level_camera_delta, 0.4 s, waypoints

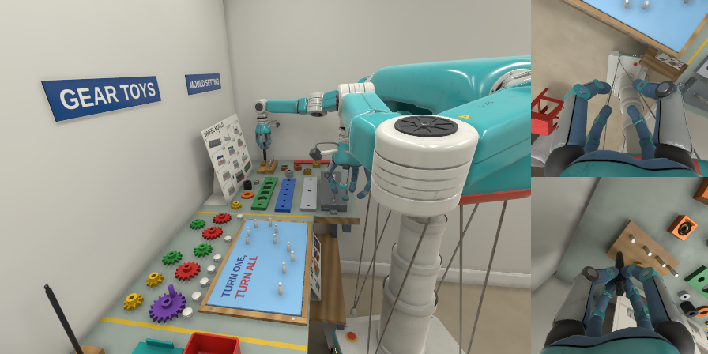R -31 368 1347, 0 100 0, -33 0 -94, 9, tips 0 -11 123, 12 0 123, 0 11 123, -11 0 123. L 183 279 561, 0 100 0, -84 0 54, 45, tips 0 33 123, 25 0 123, 0 -25 123, -25 0 123. Base. Camera 477, -3 37 93, 100 7 0

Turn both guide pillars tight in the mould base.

R513452476499479500491t500526481i466500470m500465469r534500470 L501508599500489500481t500491499i495500499m500505499r505500499 B500500500
